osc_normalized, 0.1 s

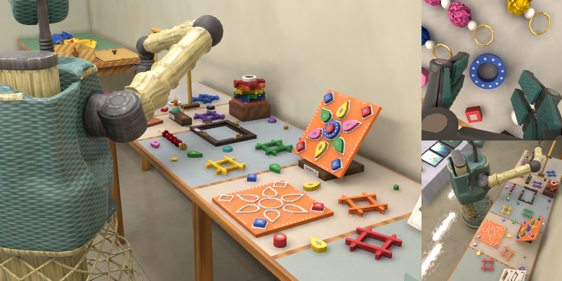R 826 11 847, 0 0 -100, 91 -41 0, 72. Base. Camera -1387 -940 1487, 90 27 -34, 28 -96 -3

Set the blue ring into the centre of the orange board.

[-0.008, -0.001, -0.030, 0.000, 0.000, 0.000, -0.29, 0.000, 0.000, 0.000]
